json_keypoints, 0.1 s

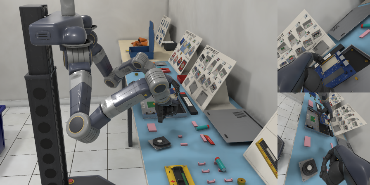R 407 -337 112, 1 0 -100, 49 87 0, 0, tips 17 41 106, 20 50 107, 7 45 63, -10 43 56, -22 42 51. L 507 58 68, 17 2 -99, -98 5 -17, 81, tips 16 1 124, 24 -95 125, 7 -95 125, -10 -43 56, -22 -42 51. Base. Camera 219 -1321 620, 9 93 -36, 100 -10 0
{"right": {"points": [406.1, -336.5, 231.9, 401.9, -345.3, 111.9, 411.8, -327.9, 111.9], "thumb": [17.3, 40.5, 106.0], "index": [19.6, 50.2, 107.1], "middle": [6.7, 44.9, 62.9], "ring": [-9.9, 43.2, 55.8], "little": [-21.8, 41.7, 51.0]}, "left": {"points": [486.6, 55.5, 186.6, 457.0, 60.5, 59.9, 556.3, 55.7, 76.7], "thumb": [15.5, 1.0, 124.3], "index": [23.7, -94.7, 125.0], "middle": [6.7, -95.0, 125.4], "ring": [-10.0, -42.9, 55.9], "little": [-22.1, -42.3, 50.7]}, "base": [0.0, 0.0, 0.000]}

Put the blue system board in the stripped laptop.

{"right": {"points": [406.0, -336.7, 231.9, 401.7, -345.6, 111.9, 411.8, -327.7, 112.0], "thumb": [20.3, 56.1, 95.4], "index": [22.5, 35.8, 96.5], "middle": [6.6, 44.1, 63.5], "ring": [-10.0, 43.5, 55.6], "little": [-21.5, 41.7, 50.9]}, "left": {"points": [499.8, 13.2, 185.2, 480.5, 17.6, 59.2, 564.9, 13.5, 75.6], "thumb": [15.8, -10.0, 125.2], "index": [23.4, -90.2, 125.9], "middle": [6.6, -91.0, 125.4], "ring": [-10.3, -42.2, 56.0], "little": [-21.7, -42.3, 50.6]}}
